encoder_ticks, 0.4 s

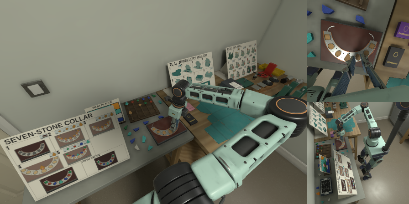R joints 96 77 82 121 -83 76 -2, 355 -249 909, 0 -1 -100, 44 -90 1, 22. Torso joints 416. Base. Head -29 43. Camera -7 95 1557, 64 -35 -68, -48 -88 0
3135,2919,2977,3428,1102,2916,2025,22,416,0,0,2048,1721,2538

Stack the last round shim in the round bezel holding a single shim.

3137,2912,2986,3427,1112,2919,2022,22,416,0,0,2048,1722,2538
